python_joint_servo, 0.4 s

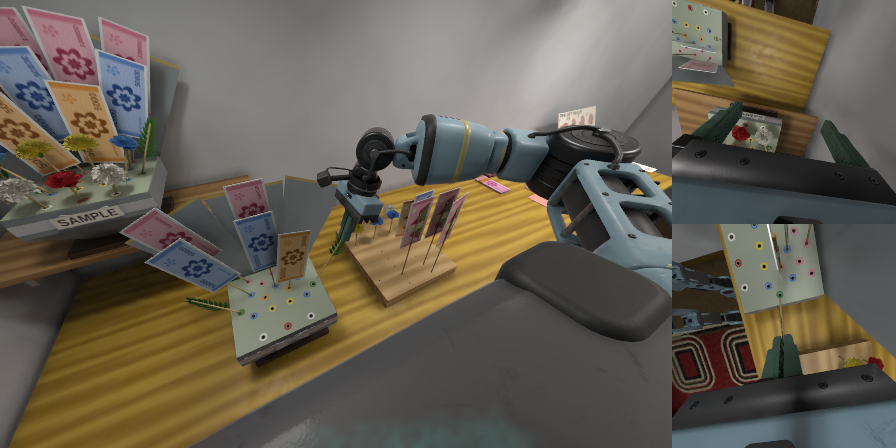R joints 107 55 -99 109 -74 74 -39, 423 -222 279, 0 29 -96, 100 0 0, 3. L joints 138 35 -107 53 -68 115 -162, 500 358 571, 0 1 -100, 1 100 1, 110. Torso joints 517. Base. Head -26 41. Camera 87 -37 650, 68 -33 -66, -43 -90 0
right.servo_j([1.867, 0.968, -1.724, 1.900, -1.299, 1.294, -0.675])
right.gripper.move(0.003)
left.servo_j([2.400, 0.602, -1.866, 0.921, -1.185, 2.010, -2.832])
left.gripper.move(0.110)
torso.move(0.517)
base.move(0.000, 0.000, 0.000)
head.move(-0.449, 0.720)

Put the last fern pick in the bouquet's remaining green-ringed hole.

right.servo_j([1.853, 0.956, -1.728, 1.901, -1.313, 1.278, -0.663])
right.gripper.move(0.000)
head.move(-0.448, 0.720)
